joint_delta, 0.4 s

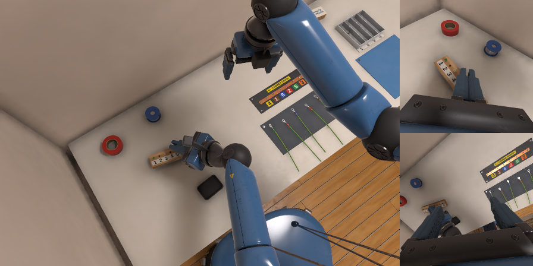R joints -24 33 84 1 -114 -144, 575 3 273, 5 3 -100, -21 -98 -4, 94. L joints -18 0 75 -54 -57 -99, 535 226 56, 60 52 -61, 64 -76 -2, 5. Torso joints 805. Camera 267 267 876, 32 -14 -94, -41 -91 0

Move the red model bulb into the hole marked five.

R500500499500500500500 L504503483493511511501
